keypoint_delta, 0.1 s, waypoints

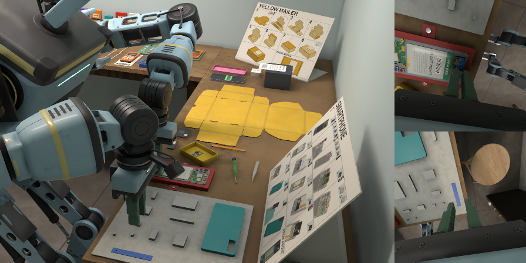R -96 537 640, 0 100 0, -24 0 -97, 22. L -93 641 996, -1 100 -1, -97 -1 24, 7. Base. Camera 676, 2 48 88, 100 -4 0

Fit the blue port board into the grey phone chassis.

R501500500500500501499500501 L508502495492499509483502511 B500500500
